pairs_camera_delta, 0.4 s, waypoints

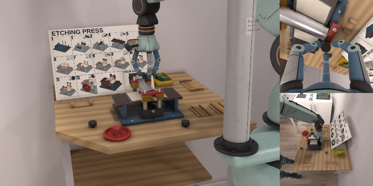R 29 -75 1168, 3 93 36, -18 -35 92, 38, tips 0 -27 147, 23 14 146, -24 13 146. Base. Camera 482, -2 -93 -36

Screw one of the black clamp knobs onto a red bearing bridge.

position x=-1 y=+0 z=+0 rotation rx=-1.5 ry=-52.0 rz=-20.0 grip=-1 thumb thumb_x=+0 thumb_y=+1 thumb_z=+0 index index_x=+0 index_y=+0 index_z=+0 middle middle_x=+0 middle_y=+0 middle_z=+0 | base forward=+0 left=+0 turn_left=+0.0
